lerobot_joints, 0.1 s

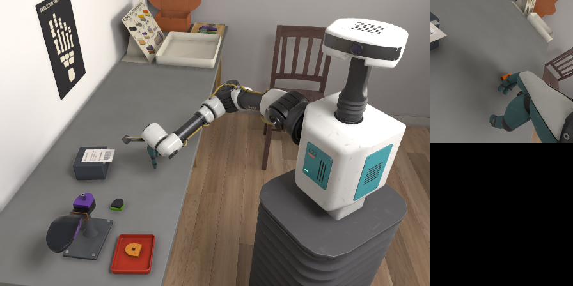R joints -20 72 101 39 -94 131, 282 -622 34, 0 0 -100, -43 -90 -1, 53, tips 15 13 124, 24 81 125, 6 81 125, -10 40 66, -21 39 59. Torso joints 331. Base. Camera 688 455 979, -43 -67 -60, -85 53 2
{"j1.pos": -20.3, "j2.pos": 71.7, "j3.pos": 101.3, "j4.pos": 38.6, "j5.pos": -94.4, "j6.pos": 130.7, "grip.pos": 55, "thumb_x.pos": 14.8, "thumb_y.pos": 12.6, "thumb_z.pos": 124.2, "index_x.pos": 23.8, "index_y.pos": 80.6, "index_z.pos": 125.5, "middle_x.pos": 6.4, "middle_y.pos": 80.7, "middle_z.pos": 125.0, "ring_x.pos": -9.6, "ring_y.pos": 40.1, "ring_z.pos": 65.7, "little_x.pos": -21.4, "little_y.pos": 38.6, "little_z.pos": 59.4, "t1.pos": 331.0, "forward.pos": 0.0, "left.pos": 0.0, "turn_left.pos": 0.0}

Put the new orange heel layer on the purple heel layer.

{"j1.pos": -19.6, "j2.pos": 71.6, "j3.pos": 100.2, "j4.pos": 39.5, "j5.pos": -95.2, "j6.pos": 131.5, "grip.pos": 55, "thumb_x.pos": 14.9, "thumb_y.pos": 12.4, "thumb_z.pos": 124.3, "index_x.pos": 23.8, "index_y.pos": 81.4, "index_z.pos": 125.5, "middle_x.pos": 6.4, "middle_y.pos": 80.7, "middle_z.pos": 124.9, "ring_x.pos": -9.6, "ring_y.pos": 40.1, "ring_z.pos": 65.8, "little_x.pos": -21.3, "little_y.pos": 38.6, "little_z.pos": 59.4, "t1.pos": 331.0, "forward.pos": 0.2, "left.pos": 0.0, "turn_left.pos": 0.0}
